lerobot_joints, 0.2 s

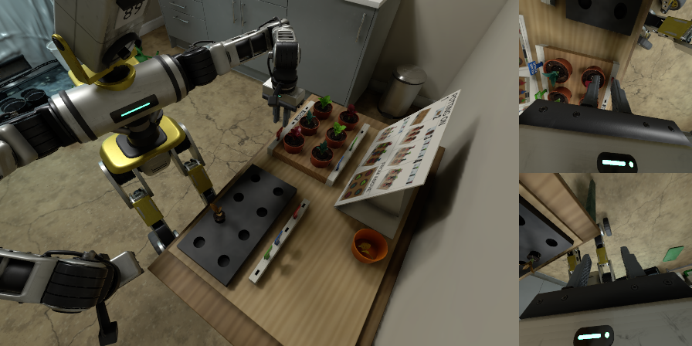R joints 119 42 -123 95 -55 90 46, 403 -220 174, -34 2 -94, -6 -100 0, 54. L joints 112 91 -92 132 -76 105 -32, 282 347 207, 1 0 -100, -97 -26 -1, 22. Torso joints 334. Base. Camera 702 -84 748, -46 38 -81, 64 77 0
{"right_j1.pos": 119.0, "right_j2.pos": 41.8, "right_j3.pos": -123.1, "right_j4.pos": 94.9, "right_j5.pos": -54.7, "right_j6.pos": 89.9, "right_j7.pos": 46.2, "right_grip.pos": 49, "left_j1.pos": 112.4, "left_j2.pos": 90.9, "left_j3.pos": -91.6, "left_j4.pos": 131.6, "left_j5.pos": -76.3, "left_j6.pos": 105.4, "left_j7.pos": -32.2, "left_grip.pos": 20, "t1.pos": 334.4, "forward.pos": 0.0, "left.pos": 0.0, "turn_left.pos": 0.0}

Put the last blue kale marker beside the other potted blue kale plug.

{"right_j1.pos": 119.0, "right_j2.pos": 41.8, "right_j3.pos": -123.1, "right_j4.pos": 94.8, "right_j5.pos": -54.6, "right_j6.pos": 89.9, "right_j7.pos": 46.2, "right_grip.pos": 49, "left_j1.pos": 110.4, "left_j2.pos": 79.8, "left_j3.pos": -91.6, "left_j4.pos": 126.8, "left_j5.pos": -75.9, "left_j6.pos": 102.2, "left_j7.pos": -26.3, "left_grip.pos": 20, "t1.pos": 334.3, "forward.pos": -0.1, "left.pos": 0.0, "turn_left.pos": 0.0}
